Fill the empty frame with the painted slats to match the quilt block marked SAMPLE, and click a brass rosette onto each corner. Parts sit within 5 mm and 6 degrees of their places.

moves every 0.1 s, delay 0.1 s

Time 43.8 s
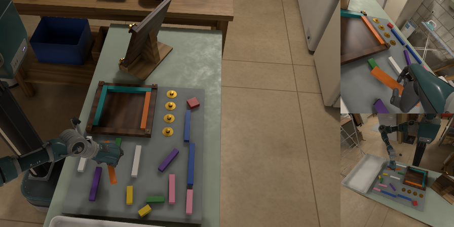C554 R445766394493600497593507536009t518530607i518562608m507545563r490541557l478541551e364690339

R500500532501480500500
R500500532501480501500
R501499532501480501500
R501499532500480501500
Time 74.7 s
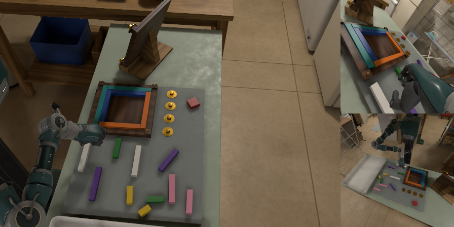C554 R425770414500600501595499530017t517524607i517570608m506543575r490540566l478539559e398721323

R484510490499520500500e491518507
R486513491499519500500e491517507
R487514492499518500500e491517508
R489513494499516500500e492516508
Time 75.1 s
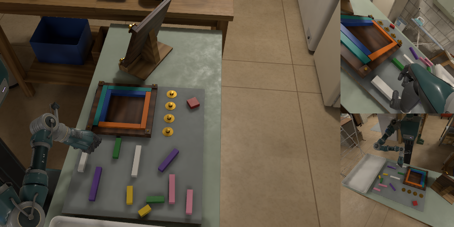C554 R419775410501600500600499503017t517524607i517570608m506543575r490540566l478539559e395728326

R492510496499513500500
R496505498499508500500
hold
hold
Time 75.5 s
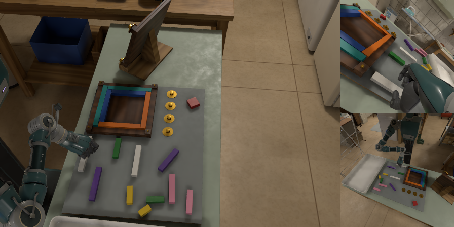C554 R417777408501600499600499491017t517524607i517570608m506543575r490540566l478539559e393732328

hold
R498507502t501505500i500495500
R497513502
R497511502
R499504501i500495500
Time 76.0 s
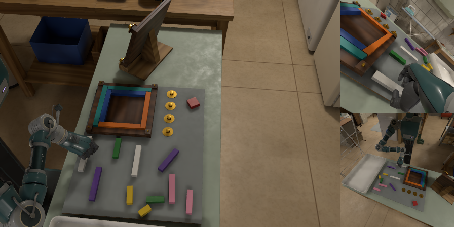C554 R416781408500600499600500491011t517528607i517566608m506543574r490540566l478539559e392733328

Rt500501500i501495500
Rt500496500i501495500
R499500501i501495500
Rt500501499i500499499
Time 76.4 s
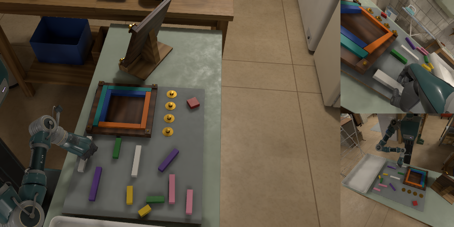C554 R417781408501600499600499491010t518528607i518561608m506543574r490540566l478539559e392733328

Rt500506498i500497498m500500498r500500498l501500499
Ri500498498m500500497r500500497l501500498
Ri500496498m500500497l501500497
Ri501494498m500500497r500500497
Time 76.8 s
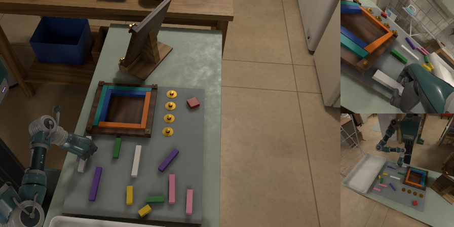C554 R416781409501600499600499491008t517529606i518562608m506543572r490540564l479539558e392733328

Rt500504498i501493497m500500497r500500497l500500498
R500493501t500505498m500500497l500501498
R500481500i501492496m500500497r500501498l500501498
R504472506499499500500t501506497i502491496m500500497r500501498l500501498e513492505
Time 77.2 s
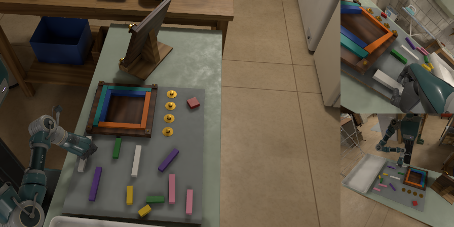C554 R416779408501600499600499491008t517530607i518562608m506543569r490540561l479540555e392733328

R512470514e521492515
R523475525499500500500t500508495i502491495m500500497r499501498l500501498e526494526
R531482533e526496534
R535489538499501500500m500501498r500501498l500501498e525496538
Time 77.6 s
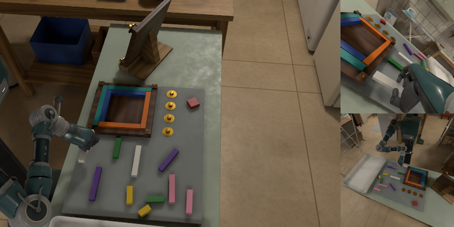C554 R423769415500600498600499491008t518530607i519561608m506544565r490541558l479541553e402730338

R536494539498500500500e522497539
R536498539e520496538
R536499538499500499500t500507496i501492496m500501499r499501499e518494538
R536499538e516492538
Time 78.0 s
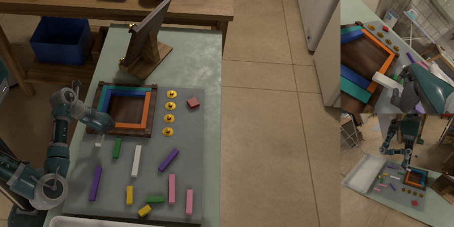C554 R438767430500600496600500491008t518530607i518561608m506544564r490542557l478542551e410728354

R537499539499501499500
R537500539
R536500539499500500500i502491496e514483540
R534502536e515477538
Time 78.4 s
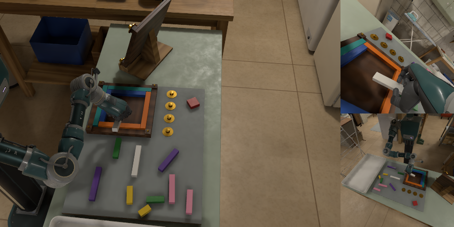C554 R453767445500600495599500490008t518530607i518561608m506545563r490543556l478542551e416724370

R531505533499500499500e510481536
R525507527e503490531
R518506520
R512504512
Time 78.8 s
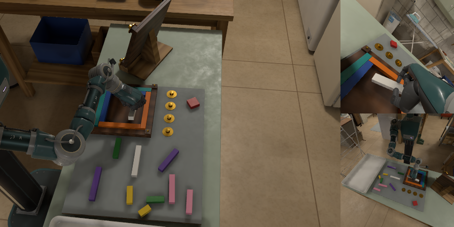C554 R466769458499600493599500490007t518531607i519561608m506545563r489543556l478542551e418718384

hold
hold
hold
hold
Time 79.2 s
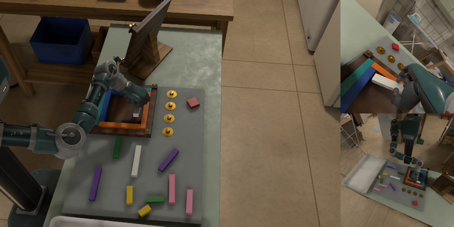C554 R468770460500600494599499490007t518531607i519561608m506545563r489543556l478542551e418718385

R499502499506501499500
R499504499511501499500
R498506497514501499500
R498505498515501498500e498507476
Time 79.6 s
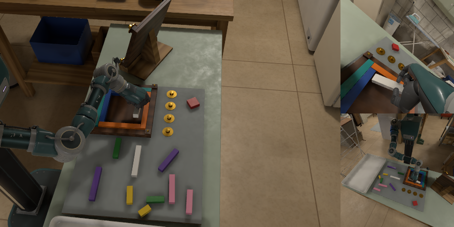C554 R467771460501600503599499489007t518531607i519561608m506545563r489543556l478542551e417722380

R498505498515502498500e500502474
R499505498514501499500e499502478
R499505501509501500500e497504488
R500504502505500500500
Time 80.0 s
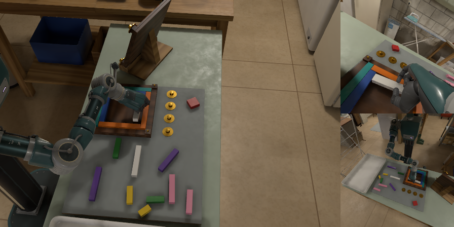C554 R467773459503597523599500487007t518531607i519561608m506545563r489543556l478542551e416723372

R500507503504500499500
R503510499506500499500
R505509498
R507504498
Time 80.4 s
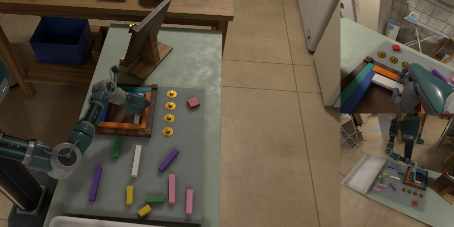C554 R469776460504595530599500487007t518531607i519561608m506545563r489543556l478542551e415726370

R504501500
hold
hold
Rt500505498i500493496
